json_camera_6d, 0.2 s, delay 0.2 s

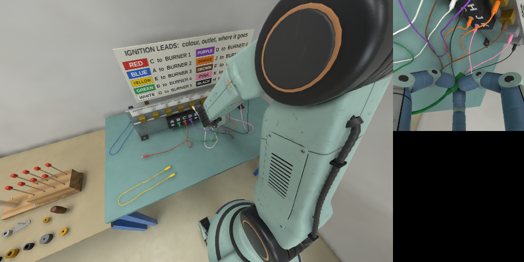R 122 -64 708, 30 -3 95, 80 -53 -27, 8, tips 0 -14 132, 8 4 129, -11 7 132. Base. Camera 1547, 0 -62 -78
{"arm": {"position": [0.122, -0.064, 0.708], "rotation": [-0.516, -0.845, 0.142, 0.801, -0.535, -0.270], "gripper": 0.008, "thumb": [0.000, -0.014, 0.132], "index": [0.008, 0.004, 0.129], "middle": [-0.011, 0.007, 0.132]}, "base": [0.000, 0.000, 0.000]}

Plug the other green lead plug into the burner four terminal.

{"arm": {"position": [0.015, -0.072, 0.720], "rotation": [-0.816, -0.572, 0.081, 0.554, -0.814, -0.175], "gripper": 0.000, "thumb": [0.000, -0.007, 0.127], "index": [0.008, 0.004, 0.130], "middle": [-0.003, -0.004, 0.122]}, "base": [0.000, 0.000, 0.000]}
